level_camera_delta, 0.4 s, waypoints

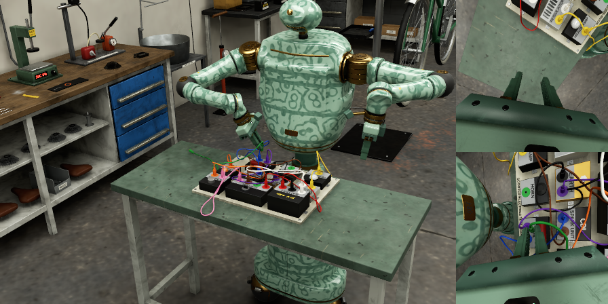R 87 884 1889, 48 88 1, -38 22 -90, 11. L 426 788 1586, -16 99 4, 28 1 96, 40. Base. Camera 1877, -2 43 90, 100 5 0

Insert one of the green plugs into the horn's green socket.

R585523485468487493489 L500500500 B500500500
